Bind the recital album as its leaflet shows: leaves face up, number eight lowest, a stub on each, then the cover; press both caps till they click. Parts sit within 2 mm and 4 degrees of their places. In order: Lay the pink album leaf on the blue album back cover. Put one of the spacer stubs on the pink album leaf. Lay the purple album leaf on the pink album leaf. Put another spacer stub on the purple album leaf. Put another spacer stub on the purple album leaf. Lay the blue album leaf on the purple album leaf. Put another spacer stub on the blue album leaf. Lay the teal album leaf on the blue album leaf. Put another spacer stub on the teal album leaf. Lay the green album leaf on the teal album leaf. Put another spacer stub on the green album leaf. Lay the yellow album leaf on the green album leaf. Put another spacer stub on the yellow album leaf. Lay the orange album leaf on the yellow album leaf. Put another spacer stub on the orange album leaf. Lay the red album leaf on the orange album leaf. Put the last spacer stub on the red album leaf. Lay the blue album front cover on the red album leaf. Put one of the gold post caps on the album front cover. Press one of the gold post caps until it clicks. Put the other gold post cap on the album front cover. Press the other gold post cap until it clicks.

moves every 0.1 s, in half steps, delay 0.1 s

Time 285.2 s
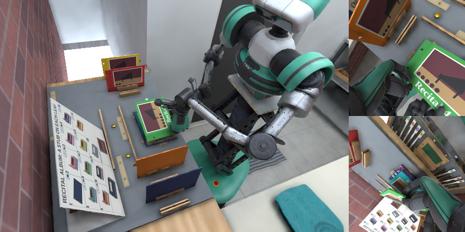C548 R507693437410487458482598506000t515540624i525553625m507555625r490543556l478541551e577674532 L519695413492577564491436576009t515465624i523441626m506441625r490459566l479461560e591648355

R500504508508506470500t500499500i500502500m500501500 L500510503
R500508511511508454500t501498500i500502500m500502500 L501508501
R500510514514508442500t501498500i500503500m500502500
R501514521515506444500t501497500i500503500m500504499 L500500500
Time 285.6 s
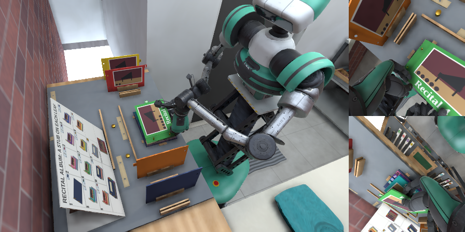C548 R506695439408513462509599513005t515537625i525556625m507558625r490543556l478541551e575675530 L519697413492577564491436576009t515465624i523441626m506441625r490459566l479461560e591649355

R499514531515502452500i500503499m500502499 L500498500
R499514545512500466500t500498500e497496508 L500496500
R503514558506500480500m500499500 L500488500
R513510565504502490500 L499464499
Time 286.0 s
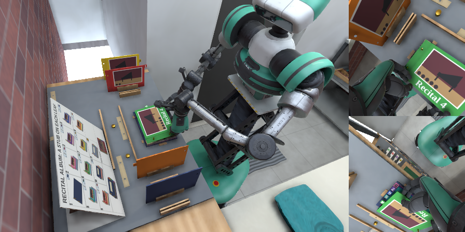C548 R507700447417544466539590521011t516534625i525560624m507560624r490543556l478541551e571675527 L519697413492577564491436576009t515465624i523441626m506441625r490459566l479461560e591649355

R523496567i500500501r500499501l500499501 L497440494
R526460556501500499500i499500501r500499502l501498503 L486420480e486468488
R525430540i499500501m499501501r500498506l501498505 L477412467
R521428527t499499500r500499504e501490518 L477428467
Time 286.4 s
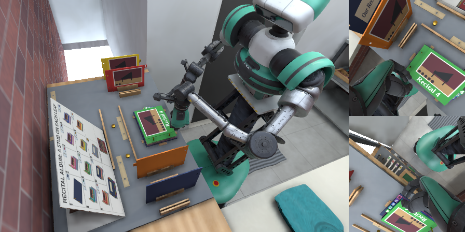C548 R512696460418547467541588523010t516534624i525560625m507560625r490542558l478540553e574670539 L517683410492577564491436576010t515465624i524441626m506441625r490459566l479461560e589645354

R515444519i499501500 L484452477
R507468510r500498503l500500502 L492474489
R500486503r500498503
Rr500499503
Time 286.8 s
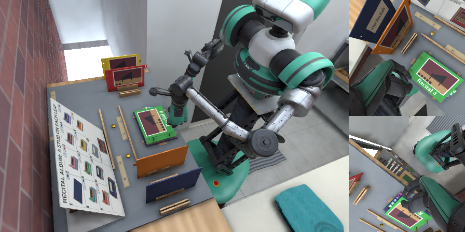C548 R514686464418547467542588523012t515533625i524560625m506561625r490540563l478539557e574668542 L514675406492577564491436576010t515465624i524441626m506441625r490459566l479461560e586640353

Rl501500502
Rr500501502
hold
Rl500500501
hold
Rt501500500
Rt514506499i502513502m500505502r500500501
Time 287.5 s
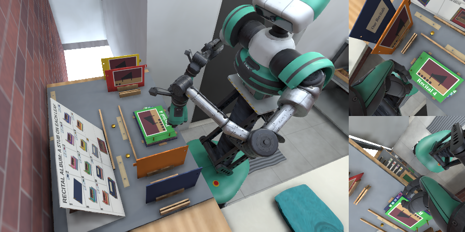C548 R514686464418547467541588523012t515533624i524561625m506561625r490540566l479539560e574669542 L514675406492577564491436576010t515465624i524441626m506441625r490459566l479461560e586640353

Rt538522491i504543498m501527506r500500517l500499506
Rt547538476i503560487m500557500r496527548l497508530
Rt533550462i501562473m498577479r493579545l487543543
Rt503551457i499536479r493597513l480575522
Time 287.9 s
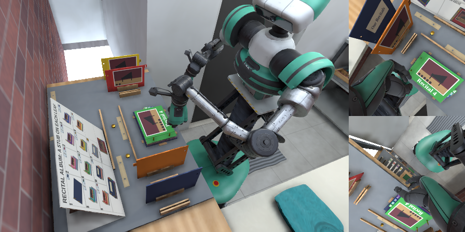C548 R514686464418547467541588523033t561562609i527614619m507606630r488552605l479542582e574669542 L514675406492577564491436576010t515465624i524441626m506441625r490459566l479461560e586640353

Ri499515488r497572482l483568496
Rt490513490i500505495m499510491r500521488l493532488
Rt496501502i501500500m500497503r500503498l498508493
Rt497492511i502490508m500449520r502472515l500495504
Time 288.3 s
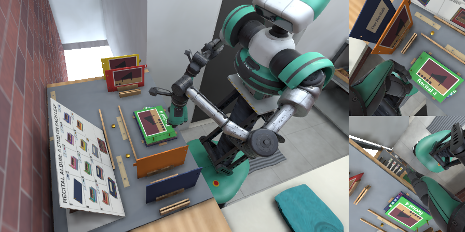C548 R514686464418547467541588523027t559603574i527640601m504649607r483637604l458614593e574669542 L514675406492577564491436576010t515465624i524441626m506441625r490459566l479461560e586640353

Rt490485516i502480516m501402499r505423507l507462513
Rt481481515i502480514m501408455r507405466l518428492
Rt479484509i500481511m500450442r505437441l518434459
Rr502480454l520471452
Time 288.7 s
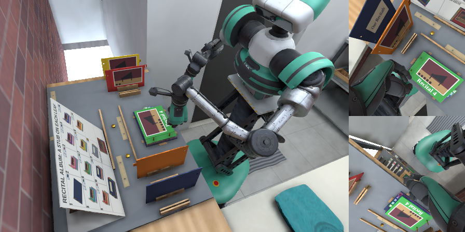C548 R514686464418547467541588523000t542586593i529619617m505543589r489543593l465549595e574669542 L514675406492577564491436576010t515465624i524441626m506441625r490459566l479461560e586640353

Rt494496502l505496475
Rt499498500m500500494r500500497l500500493
R499498501499502499500m500501495r500500498l500500498
R489496508492506489500r500500498
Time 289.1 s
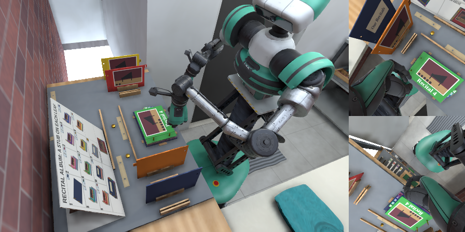C548 R514686464418547467542588522000t533579594i529610621m505540566r490536562l479537557e574669542 L514675406492577564491436576010t515465624i524441626m506441625r490459566l479461560e586640353

R476492518484512477500t500499500r500500498l500500498
R460490525472520465500
R448490527467526457500r500501499e489506483
R444492520467530451500r500501499e459492489
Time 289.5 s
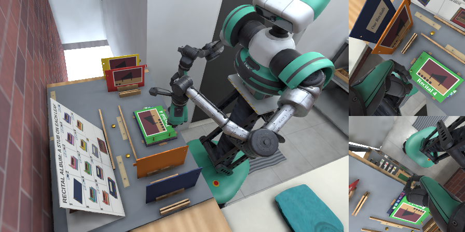C548 R508685468425558468560580503000t533578594i529610621m505540564r490536560l478537555e573669540 L514675406492577564491436576010t515465624i524441626m506441625r490459566l479461560e586640353

R442492509470534451500e438478499
R441492493474540453500e432478487 L500498500
R440494477480544453500e430480470
R440496460487548454500e432488446
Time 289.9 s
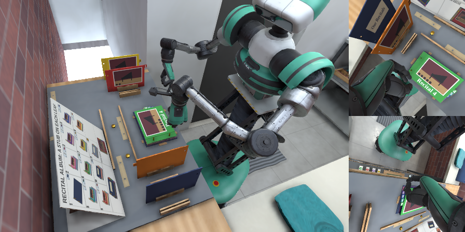C548 R496685469442576472581550468000t533578594i529610621m505540564r490537559l478537555e561666538 L514675406492577564491436576010t515465624i524441626m506441625r490459566l479461560e586640353

R442498445492550457500
R445500428499552462500
R448502420504556463500
R452502413506558466500
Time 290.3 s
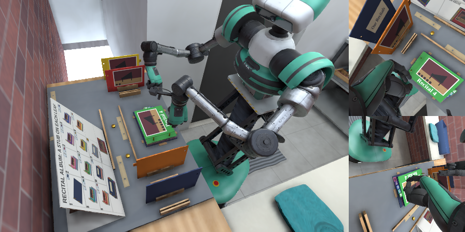C548 R484686456462592488573522436000t533578594i529610621m505540564r490537559l478537555e546663522 L514675406492577564491436576010t515465624i524441626m506441625r490459566l479461560e586640353

R455504410508558470500
R460506409509560475500
R465508409509562478500
R468510412509564480500e476462443
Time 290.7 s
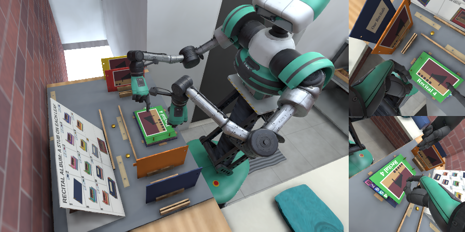C548 R475688437484599506542513410000t533578594i529610621m505540564r490537559l478537555e537657501 L514675406492577564491436576010t515465624i524441626m506441625r490459566l479461560e586640353

R472512416507566485500e478462457
R473514426504566490500
R479516432500566494500
R486520442497566500500
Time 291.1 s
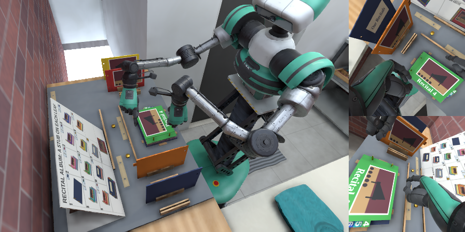C548 R470690420502599514496514401000t533578594i529610621m505540564r490537559l478537555e532649488 L514675406492577564491436576010t515465624i524441626m506441625r490459566l479461560e586640353

R493524452497564506500
R496530470496548507500
R500532486496530507500
R502522496498514504500
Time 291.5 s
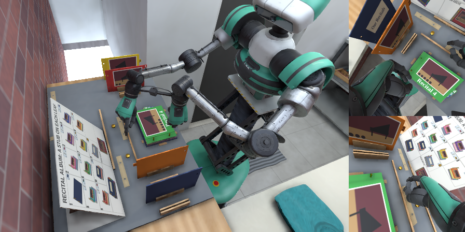C548 R468696411506599510457512410000t533578594i529610621m505540564r490537559l478537555e536652484 L514675406492577564491436576010t515465624i524441626m506441625r490459566l479461560e586640353

R501506499500504503500
hold
hold
hold
R503522500
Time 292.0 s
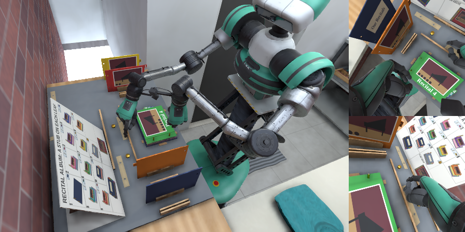C548 R468698411505599509453511412000t533578594i529610621m505540564r490537559l478537555e537654484 L514675406492577564491436576010t515465624i524441626m506441625r490459566l479461560e586640353

R503544500
R503544500
R503530500
R503514500
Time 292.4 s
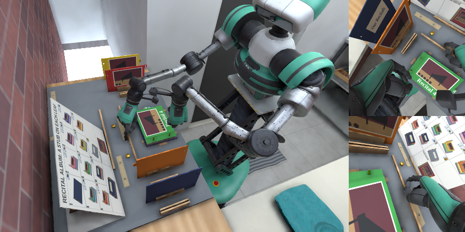C548 R469706411505599509453511412000t533578594i529610621m505540564r490537559l478537555e538655484 L514675406492577564491436576010t515465624i524441626m506441625r490459566l479461560e586640353

hold
R500500500
hold
Ri500499500
hold
